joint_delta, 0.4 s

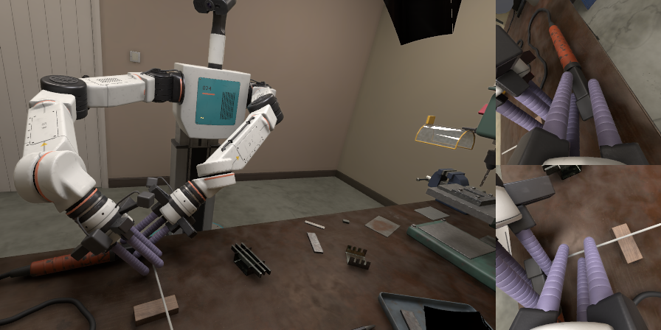R joints 83 56 86 62 112 76 -147, 750 -365 33, 23 64 -74, 81 29 50, 30. L joints 90 -23 53 34 2 -39 87, 680 -396 29, 8 -78 -62, -84 28 -47, 31. Torso joints 717. Camera 1195 -441 432, -81 48 -35, 46 88 14

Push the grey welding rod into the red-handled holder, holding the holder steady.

R537518495482485561471499 L411509739438207402603469
